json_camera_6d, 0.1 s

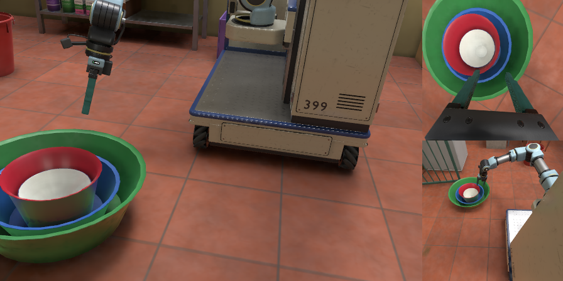R -336 -92 1059, -29 92 26, -24 -33 91, 59. Camera 724, 6 -87 -49
{"arm": {"position": [-0.336, -0.092, 1.059], "rotation": [-0.929, -0.201, -0.311, -0.235, -0.328, 0.915], "gripper": 0.059}}

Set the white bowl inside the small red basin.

{"arm": {"position": [-0.333, -0.096, 1.060], "rotation": [-0.930, -0.197, -0.309, -0.234, -0.329, 0.915], "gripper": 0.080}}
